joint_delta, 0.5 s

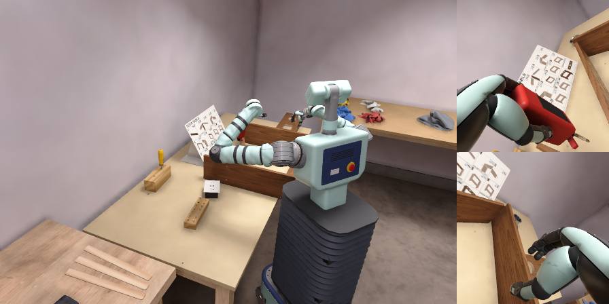R joints 52 56 -22 125 73 -111 89, 540 -219 1013, 26 0 -97, 97 0 26, 48, tips 13 9 104, 18 70 106, 3 70 105. L joints 63 55 -17 130 101 -139 109, 495 204 1082, 21 0 -98, -98 0 -21, 37, tips 12 -15 105, 17 -64 105, 4 -64 106. Torso joints 208. Base. Camera -888 1035 1787, 77 -42 -47, -46 -89 4

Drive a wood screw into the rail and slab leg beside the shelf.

R499500500500500501500499t500500500i500500500m500500500 L503501499499502499501485t502471491i500510498m499513497 B506461650
